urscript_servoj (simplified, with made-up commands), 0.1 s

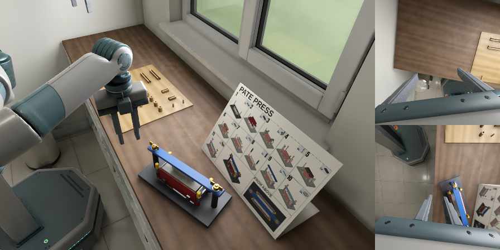R joints 76 118 -62 121 -76 99 121, 236 -631 239, 0 1 -100, 90 -43 0, 36. L joints 108 37 -93 81 103 -100 45, 676 256 292, 0 0 -100, 0 -100 0, 128. Torso joints 661. Base. Camera -72 -1119 795, 56 48 -68, 65 -76 0
right: servoj([1.3265, 2.0679, -1.0835, 2.1094, -1.3238, 1.7336, 2.1077])
right: rq_move(183)
left: servoj([1.8818, 0.6378, -1.6188, 1.4083, 1.7964, -1.7457, 0.7854])
left: rq_move(0)
set_torso([0.661])
set_base([0.000, 0.000, 0.0000])

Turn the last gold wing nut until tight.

halt
